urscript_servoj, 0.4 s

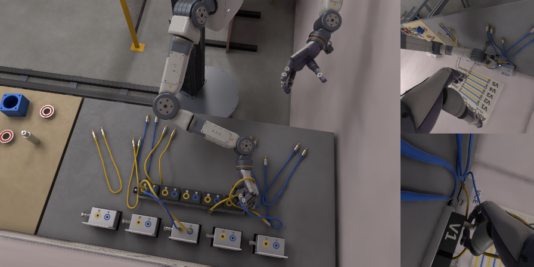R joints 24 62 -36 84 -14 -67 22, 554 -661 62, -9 -92 -37, 99 -12 7, 4, tips 18 34 105, 18 62 108, 6 44 70, -10 41 62, -22 40 56. L joints 116 5 -118 87 39 19 -42, 540 -250 330, 55 -84 2, 71 48 52, 96, tips 15 12 123, 21 -106 124, 4 -106 125, -13 -107 122, -28 -104 102. Torso joints 708. Base. Camera 548 -877 1184, -22 32 -92, 84 55 -1
servoj([0.4230, 1.0748, -0.6326, 1.4723, -0.2372, -1.1627, 0.3912]) # right
rq_move(244) # right
set_thumb([0.018, 0.034, 0.105]) # right
set_index([0.018, 0.062, 0.108]) # right
set_middle([0.006, 0.044, 0.070]) # right
set_ring([-0.010, 0.041, 0.062]) # right
set_little([-0.022, 0.040, 0.056]) # right
servoj([2.0307, 0.0812, -2.0606, 1.5142, 0.6750, 0.3284, -0.7367]) # left
rq_move(0) # left
set_thumb([0.015, 0.012, 0.123]) # left
set_index([0.021, -0.106, 0.124]) # left
set_middle([0.004, -0.106, 0.125]) # left
set_ring([-0.013, -0.107, 0.122]) # left
set_little([-0.028, -0.104, 0.102]) # left
set_torso([0.708])
set_base([0.000, 0.000, 0.0000])

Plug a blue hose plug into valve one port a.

servoj([0.4222, 1.0738, -0.6343, 1.4714, -0.2396, -1.1626, 0.3910]) # right
rq_move(219) # right
set_thumb([0.017, 0.025, 0.107]) # right
set_index([0.017, 0.069, 0.108]) # right
set_middle([0.006, 0.044, 0.077]) # right
set_ring([-0.010, 0.040, 0.066]) # right
set_little([-0.021, 0.039, 0.059]) # right
servoj([2.0298, 0.0783, -2.0612, 1.5114, 0.6749, 0.3286, -0.7362]) # left
set_base([0.000, 0.000, 0.0005])
